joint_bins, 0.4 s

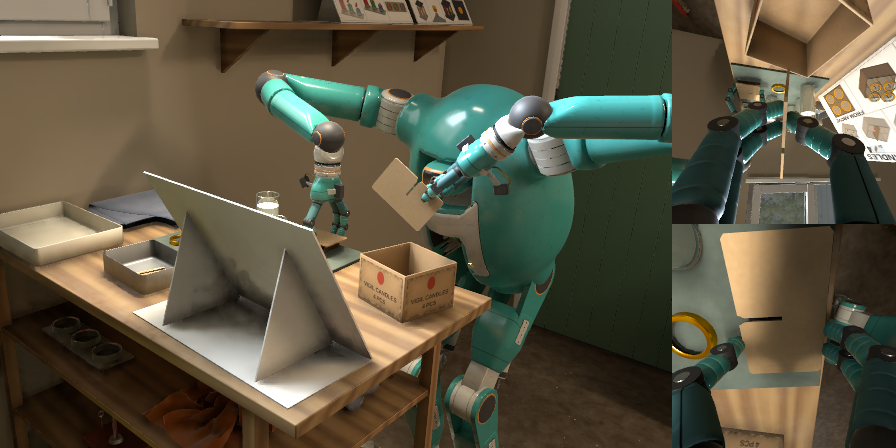R joints 108 70 -87 132 -90 76 76, 370 -157 44, 0 0 -100, -98 -18 0, 77, tips 0 -48 146, 12 46 147, -12 46 147. L joints 89 110 -53 137 -52 43 65, 385 164 223, 25 -67 -70, 94 35 0, 0, tips 0 9 145, 12 -6 146, -12 -6 146. Torso joints 417. Base. Camera 1279 912 546, -63 -71 -32, -76 65 4

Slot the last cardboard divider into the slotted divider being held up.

161 125 150 98 203 145 138 126 128 128 128 128 128 128 128 128 128 128 128 128 128 128 128 128 0 128 128 128 128 128 128 128 128 128 128 128 128 128
